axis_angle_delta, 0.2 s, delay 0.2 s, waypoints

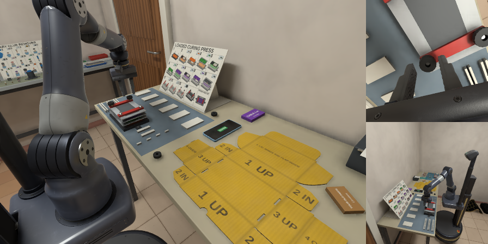R 381 398 108, 1 0 -100, -98 21 -1, 37. Base. Camera 94 -477 445, 48 71 -51, 80 -59 -7

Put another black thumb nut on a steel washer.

position: -1.3 -7.8 2.3; rotation: 0.00 0.00 1.00 31.2; gripper: 3.9
base: 0.0 0.0 0.0
